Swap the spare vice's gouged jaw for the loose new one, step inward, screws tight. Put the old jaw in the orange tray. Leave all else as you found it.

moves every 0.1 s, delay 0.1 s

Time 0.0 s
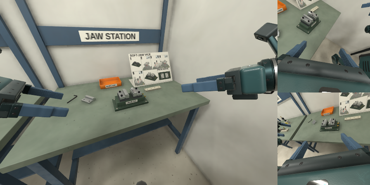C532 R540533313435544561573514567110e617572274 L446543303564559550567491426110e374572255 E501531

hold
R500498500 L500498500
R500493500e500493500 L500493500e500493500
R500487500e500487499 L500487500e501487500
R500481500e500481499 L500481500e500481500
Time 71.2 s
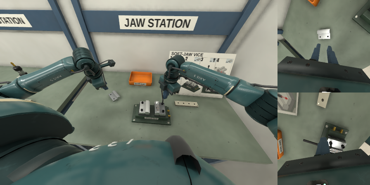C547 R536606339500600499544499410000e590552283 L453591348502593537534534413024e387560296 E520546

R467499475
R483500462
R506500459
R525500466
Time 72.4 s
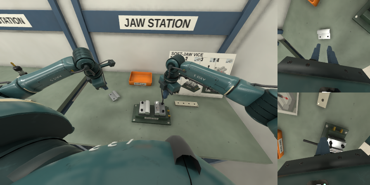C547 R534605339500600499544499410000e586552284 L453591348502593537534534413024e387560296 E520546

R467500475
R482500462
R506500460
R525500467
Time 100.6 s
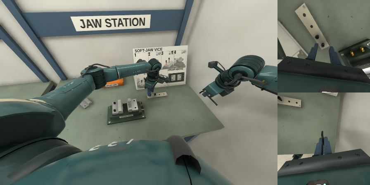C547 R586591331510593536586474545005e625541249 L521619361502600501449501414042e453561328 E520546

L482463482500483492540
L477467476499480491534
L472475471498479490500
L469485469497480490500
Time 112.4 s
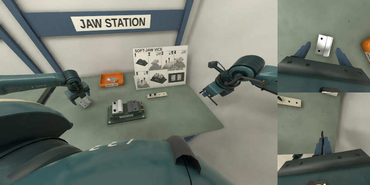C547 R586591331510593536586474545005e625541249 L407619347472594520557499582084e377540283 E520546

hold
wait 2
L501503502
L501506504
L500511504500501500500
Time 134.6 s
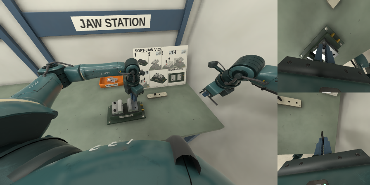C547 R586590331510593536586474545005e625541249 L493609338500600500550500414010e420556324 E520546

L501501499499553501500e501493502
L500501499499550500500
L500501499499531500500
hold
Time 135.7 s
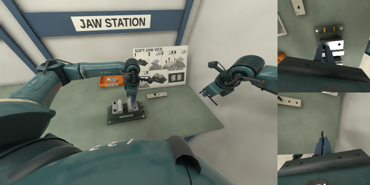C547 R586591331510593536586474545005e625541249 L493609338500600500485500401011e420554324 E520546

L500500500
hold
hold
hold
L500498500
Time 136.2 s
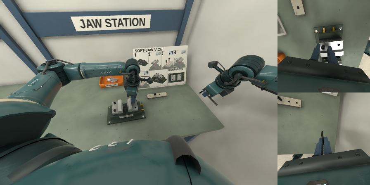C547 R586591331510593536586474545005e625541249 L494610338500600500485500401024e420554324 E520546

L500495501
L503490502500502500500
L507486505500504500500
L514486510500508500500
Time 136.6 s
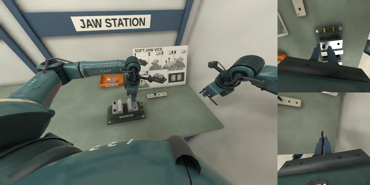C547 R586591331510593536586474545005e625541249 L495606339500600500482500402024e422553325 E520546

L521488515500511500500
L528495520500515500500
L534502524500518500500
L537509526500520500500
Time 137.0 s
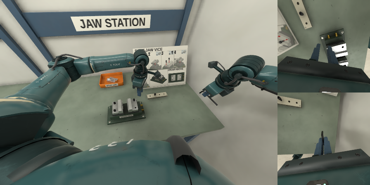C547 R586591331510593536586474545005e625541250 L504603346500600500465500406024e430551328 E520546

L538513527500521500500
L537515526501520500500
L535517525501519500500
L530518522501517499500
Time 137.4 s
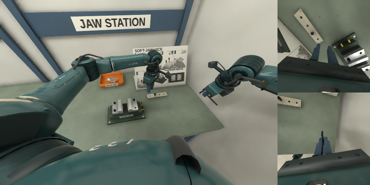C547 R586591331510593536586474545005e625541250 L522609359500600499436499423024e454553330 E520546

L524519517501513499500
L516518511501509500500
L509516506500505500500
L503512503
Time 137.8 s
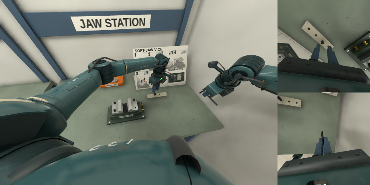C547 R586591331510593536586474545005e625541249 L530616364500600499426499433024e464554328 E520546

L500508502
hold
hold
hold
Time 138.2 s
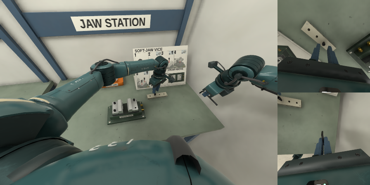C547 R586591331510593536586474545005e625541249 L530619364500600499425500433024e465556328 E520546

L500500500
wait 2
L500503499
L500507499
L500511500
L500514500
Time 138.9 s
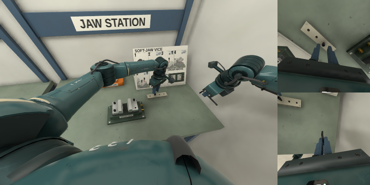C547 R586591331510593536586474545005e625541249 L530620364500600499426500433024e465557327 E520546

L501512500
L501509500
hold
hold
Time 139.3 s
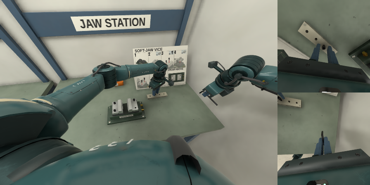C547 R586591331510593536586474545005e625541249 L530625364500600499426500433024e467559326 E520546

hold
L499500500500500500475
hold
L500500500
hold
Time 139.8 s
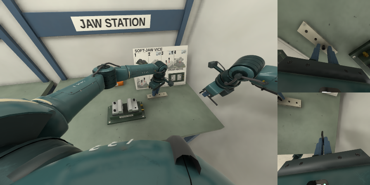C547 R586591331510593536586474545005e625541249 L530626364500600499425500433024e466559327 E520546

hold
hold
hold
hold
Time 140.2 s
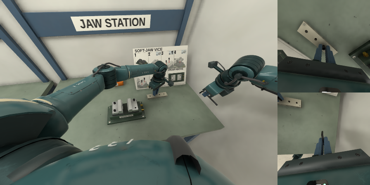C547 R586591331510593536586474545005e625541249 L530625364500600499426500433012e467559327 E520546

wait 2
L500499500
L500497500
L499494500
L499490499500499500500
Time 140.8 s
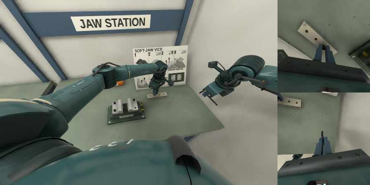C547 R586591331510593536586474545005e625541249 L530624364500600499425500433012e466558327 E520546

L497483496500495500500
L494477492500490500500
L487473486500484500500
L482472480500480500500
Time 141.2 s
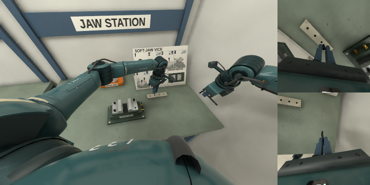C547 R586591331510593536586474545005e625541249 L527615360500600500436500423012e459555329 E520546

L476474474500477500500
L473476469500476500500
L471478467499476500500
L470479465499475500500
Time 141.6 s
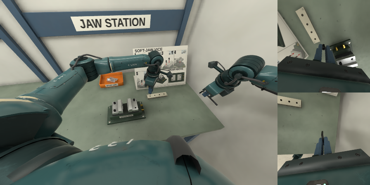C547 R586591331510593536586474545005e625541249 L518605350501600501462501408012e447552330 E520546

L469483465499475500500
L469487465499475500500
L471494467499477500500
L473500470499479500500
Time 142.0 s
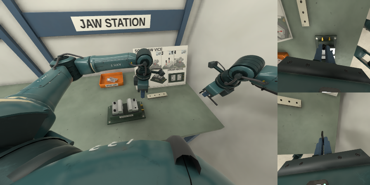C547 R586591331510593536586474545005e625541249 L503598333501600501502501400012e429551328 E520546

L479505475499484500500
L486508483499489500500
L493508491499494501500
L497506497
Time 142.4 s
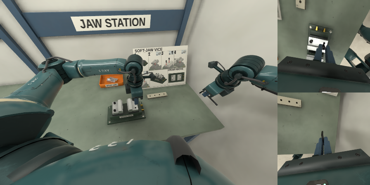C547 R586591331510593536586474545005e625541249 L497601326501600500520500402012e422553325 E520546

L499504499
hold
L500500500
hold
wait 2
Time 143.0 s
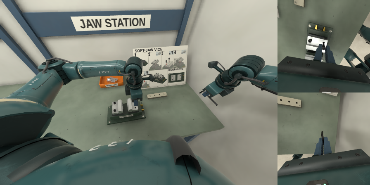C547 R586591331510593536586474545005e625541249 L496602325500600500520500402012e422553325 E520546

hold
L500501500
L500502500
L500504499
L500505499
L500505499
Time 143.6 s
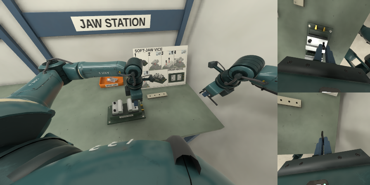C547 R586591331510593536586474545005e625541249 L496603325500600500520500402012e422553325 E520546

L500505500
L500505500
L500505500
L500505500
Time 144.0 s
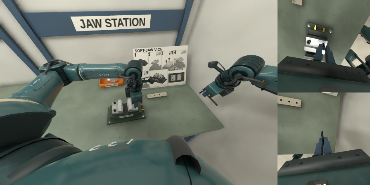C547 R586591331510593536586474545005e625541249 L496605325500600500520500402012e422555325 E520546

L500505500
L500505500
L500505500
L500505500
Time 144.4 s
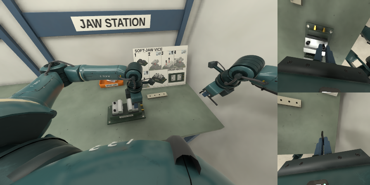C547 R586591331510593536586474545005e625541249 L496607325500600500520500402012e422556324 E520546

L500505500
L500505500
L500504500
L500503500
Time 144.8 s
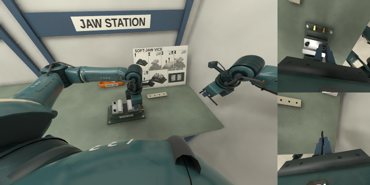C547 R586591331510593536586474545005e625541249 L496610326500600500520500402012e421557324 E520546

L500500500500500500500
L500500499
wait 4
L501500498
hold
L501501498499504500500
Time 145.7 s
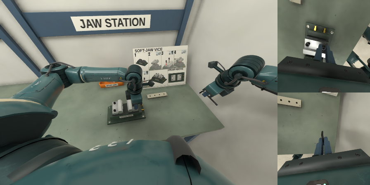C547 R586591331510593536586474545005e625541249 L496610326500600501520501402012e421557324 E520546

L501501498499522500500
L500501498499542500500
L500501498499552500500
L500501498499553501500
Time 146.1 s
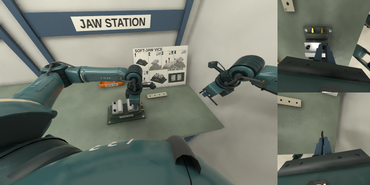C547 R586591331510593536586474545005e625541249 L496610326500600500479500402012e421556324 E520546

L500501498499554501500
L500501498499555501500
L501501499499554501500
L501501499499554501500
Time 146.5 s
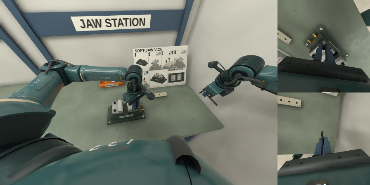C547 R586591331510593536586474545005e625541249 L496610325499600501415500447012e422554325 E520546

L501501499499554500500
L501500499499554500500
L501500499500554501500
L501500499500554501500e502492502
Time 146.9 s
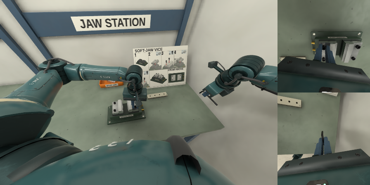C547 R586591331510593536586474545005e625541249 L496610325499600501401499513012e422553325 E520546

L502500499499554500500
L502500499499550500500
L502500499500532500500
L502500499500512500500
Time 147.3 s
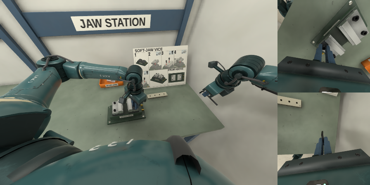C547 R586590331510593536586474545005e625541249 L496610326499600501444498583012e422550325 E520546

hold
hold
L500500500500500500500
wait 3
L500500500500500500514
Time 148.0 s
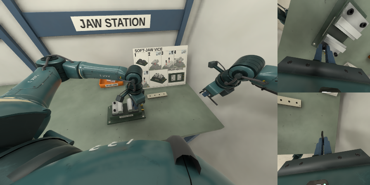C547 R586590331510593536586474545005e625541249 L496610326499600501447498585012e422550325 E520546

L500500500500500500512
hold
hold
hold
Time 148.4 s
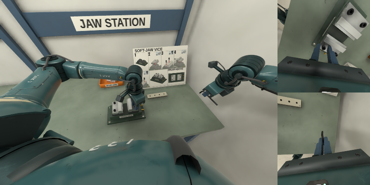C547 R586590331510593536586474545005e625541249 L496610326499600501447498585024e422550325 E520546

hold
L501498499
L502494499500501499500
L502488499
L500482500500500500500
L500478500
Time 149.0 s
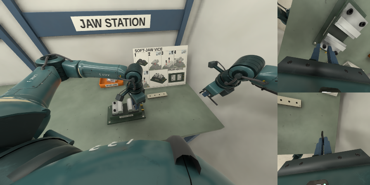C547 R586590331510593536586474545005e625541249 L496606325500600501448499585024e422548326 E520546

L500477500
L500481500
L500487500
L500493500
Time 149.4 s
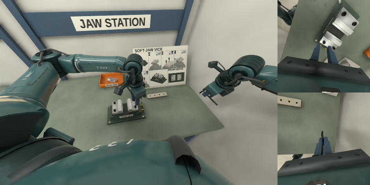C547 R586590331510593536586474545005e625541250 L496597325500600501448499585024e422544326 E520546

hold
hold
hold
B500501505
B500504518
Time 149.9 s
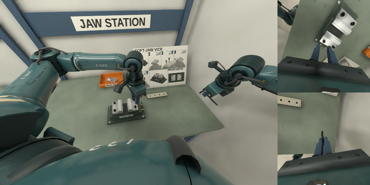C547 R586590331510593536586474545005e625541250 L496596325500600501448499585024e421544326 E520546

B499508536
B499512551
B499514559
B499514560
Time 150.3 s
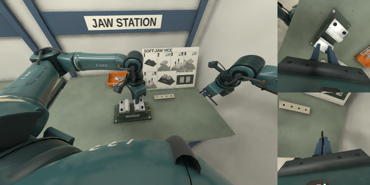C547 R586591331509593536586474545005e625541250 L496596325499600501448499585024e422544326 E520546

B498513554
B499510543
B500505525
hold
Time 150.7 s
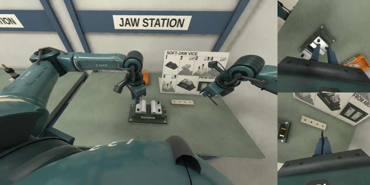C547 R586590331510593536586473545005e625541250 L497596325500600501448499585024e422544326 E520546

hold
hold
hold
hold
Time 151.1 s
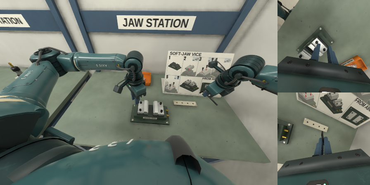C547 R586590331510593536586474545005e625541250 L496596325500600501448499585024e422544326 E520546

hold
R496500499499497499500 L497500502501496500500
R491500498498492498500 L492499504502491499500
R483499497495485496500 L484498508504484499500
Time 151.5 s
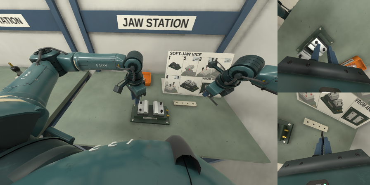C547 R585591331509593536584473548005e625541250 L495596326500600502444498583024e420544325 E520546

R476499496493478494500 L478497511505477498500
R470499495492471492500 L472497515507470497500
R466499494491468492500 L469497517508466496500
R464498494490466493500 L468496517508465495500
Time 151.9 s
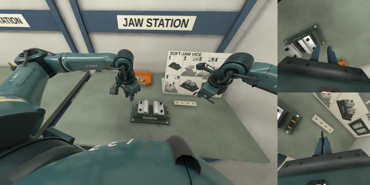C547 R574590329507596529558473577005e620539258 L485595331501599511417494556024e408543320 E520546

R464498494490465494500 L467496517507465494500
R464499493491465495500 L467496517507466493500
R464499493492465496500 L467496517508466492500
R464499493492465496500 L467495518508465490500
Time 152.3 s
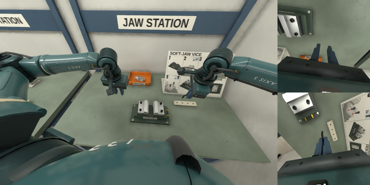C547 R559590326504598517509482598005e613537267 L471593339501597523400500506024e395543309 E520546

R464498494492465497500 L468496517508466489500
R464498494492464499500 L471496516507470490500
R466500494493466500500 L476497513505475491500
R471504494494471500500 L482498509504482494500
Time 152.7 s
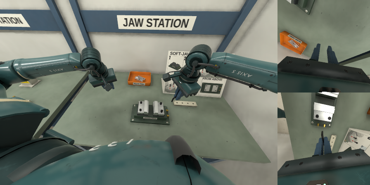C547 R543589323501600507457494590005e603537275 L457591346502594534410516460024e386542299 E520546

R477508495495477500500 L489499505503489496500
R486512497497485501500 L496499503
R493514499499492501500e494504504 L499499501
R498512500 L500499500500500500500
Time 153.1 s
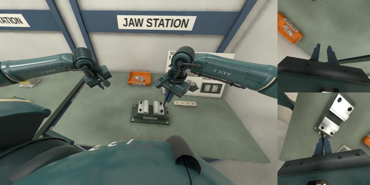C547 R535592321500600500433499574005e599539279 L453591348502593537417523449024e384542296 E520546

R499508500
hold
hold
hold
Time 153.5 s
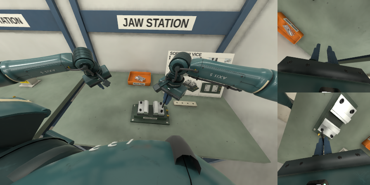C547 R534596321499600500431499573005e598540279 L453590348502593537417523449024e384542296 E520546

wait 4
R501503500
R501507500
R502512499500501499500
R502513499
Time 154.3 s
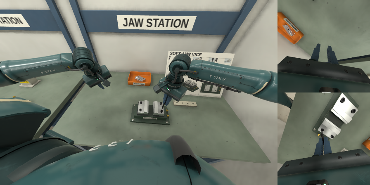C547 R535598321499600500431499573005e598540279 L453590348502593537417523449024e384542296 E520546

R501511500
R501508500
R500505500
R500503500
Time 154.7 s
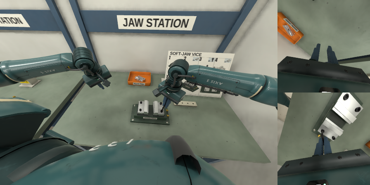C547 R535602321500600500432500573005e598543279 L453590348502593537417523449024e384542296 E520546

R501502500500501500500
R502502499500502500500
R502502501500500500500
R500502502500497500500
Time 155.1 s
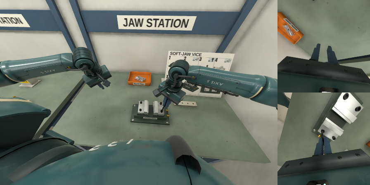C547 R535603321499600500432499574005e599543279 L453590348502593538417523449024e384542296 E520546

R499502502500499500500
R497502500500502500500
R498502498500501500500
R499502497500498500500
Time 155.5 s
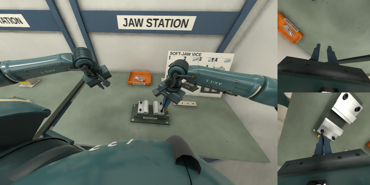C547 R535603321499600500432499574005e598543279 L453590348502593537417523449024e384542296 E520546

R501501498500500500500
R502501499500502500500
R502501500499500500500 L500500500
R500502501499498499500
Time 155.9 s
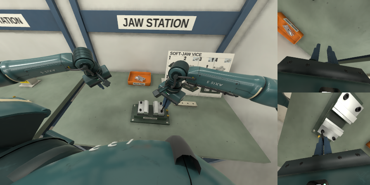C547 R535603320499600501433499574005e599543278 L453590348502593537417523449024e384542296 E520546

R500502501
R500502500500500500500
R501502500501501500500
hold
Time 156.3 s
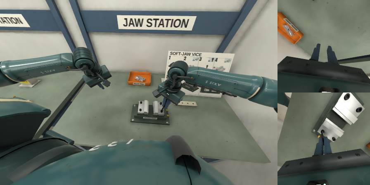C547 R535604321499600500432499573005e599544279 L453591348502593538417523449024e384542296 E520546

hold
R500500500500500500500
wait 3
R500500500500500500514
R500500500500500500513
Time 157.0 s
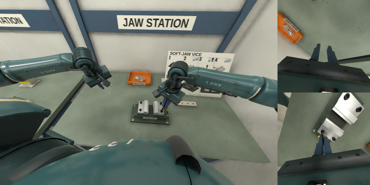C547 R535604321499600500432499573005e599544279 L453591348502593537417523449024e384542296 E520546

hold
hold
hold
hold
R500492501
